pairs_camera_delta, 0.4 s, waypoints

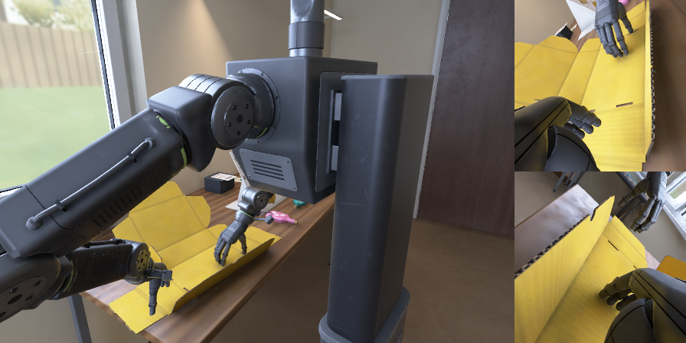R -76 273 953, -5 95 32, -72 19 -66, 80, tips 13 -7 104, 18 85 105, 3 86 105, -11 86 102, -23 84 88. L -239 304 728, 1 95 32, -4 32 -95, 80, tips 13 7 104, 18 -86 105, 3 -86 105, -10 -87 102, -23 -84 88. Base. Camera 552, -1 -96 -29

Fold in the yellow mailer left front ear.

R: position x=+1 y=+9 z=+3 rotation rx=+0.3 ry=+0.1 rz=-0.8 grip=-2 thumb thumb_x=+0 thumb_y=+4 thumb_z=+1 index index_x=+0 index_y=+1 index_z=+0 middle middle_x=+0 middle_y=+6 middle_z=+0 ring ring_x=+0 ring_y=+0 ring_z=+0 little little_x=+0 little_y=+1 little_z=+0 | L: position x=+21 y=+27 z=-84 rotation rx=-1.4 ry=+12.9 rz=+3.9 grip=-1 thumb thumb_x=+0 thumb_y=+0 thumb_z=+0 index index_x=+0 index_y=+0 index_z=+0 middle middle_x=+0 middle_y=+0 middle_z=+0 little little_x=+0 little_y=-1 little_z=+0 | base forward=+0 left=+0 turn_left=+0.0
